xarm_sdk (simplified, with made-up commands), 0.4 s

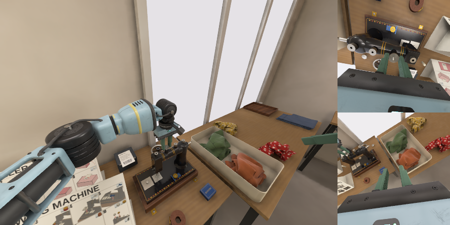R 376 -409 1249, 66 17 -73, 24 -97 -1, 30. L 549 21 1057, 0 0 -100, -57 82 0, 27. Base. Camera 117 2 1464, 89 2 -45, 2 -100 0
right.set_servo_cartesian([375.8, -408.9, 1248.9, -179.2, -42.9, 13.5])
right.set_gripper_position(229)
left.set_servo_cartesian([548.7, 20.9, 1057.0, 179.9, -0.1, -145.3])
left.set_gripper_position(209)
base.move(0.0, 0.0, 0.0)

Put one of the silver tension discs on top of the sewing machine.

right.set_servo_cartesian([375.7, -409.0, 1249.0, -179.2, -42.9, 13.5])
left.set_servo_cartesian([548.8, 21.0, 1043.7, 180.0, -0.1, -145.3])
left.set_gripper_position(171)
base.move(0.0, -0.1, 0.0)
